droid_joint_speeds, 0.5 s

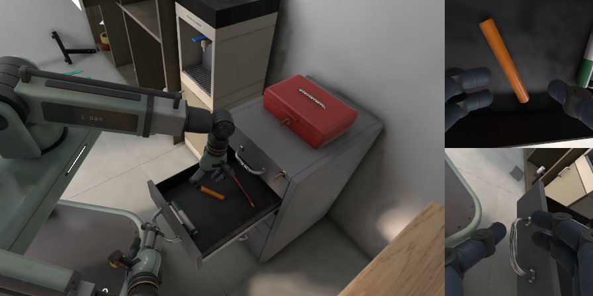R joints 0 65 8 55 -98 -76, 348 28 129, -37 81 -45, 55 58 60, 24, tips 0 -21 146, 12 20 147, -12 20 147. L joints 15 76 62 5 -85 30, 470 263 61, -12 -13 -98, -67 -72 18, 50, tips 0 36 137, 12 -31 133, -12 -31 134. Torso joints 330. Camera 559 -245 810, -7 66 -74, 99 15 5

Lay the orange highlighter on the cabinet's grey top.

[0.00, 0.00, 0.000, 0.00, 0.00, 0.00, 0.81, 0.000, 0.000, 0.000, 0.000, 0.000, 0.000, 0.000, 0.000, 0.000, -0.02, -0.05, -0.044, -0.04, 0.27, 0.41, 0.77, 0.000, -0.013, -0.003, 0.000, 0.015, 0.000, 0.000, 0.014, 0.000, 0.000]
